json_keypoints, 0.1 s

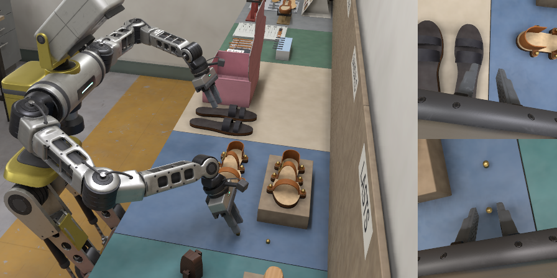R 614 -161 38, 47 0 -88, 0 -100 0, 33. L 435 379 136, 49 -8 -87, -17 -99 0, 33. Base. Camera 743 -1198 965, -18 83 -53, 97 22 2
{"right": {"points": [557.1, -160.9, 143.8, 613.5, -134.3, 37.9, 613.6, -187.2, 37.9]}, "left": {"points": [377.1, 389.0, 240.6, 430.8, 352.7, 136.2, 439.8, 405.0, 136.1]}, "base": [0.0, 0.0, 0.000]}

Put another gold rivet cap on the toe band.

{"right": {"points": [557.1, -161.8, 131.9, 613.4, -135.3, 25.9, 613.5, -188.2, 26.0]}, "left": {"points": [377.3, 388.8, 240.6, 431.1, 352.6, 136.2, 440.0, 404.8, 136.2]}}
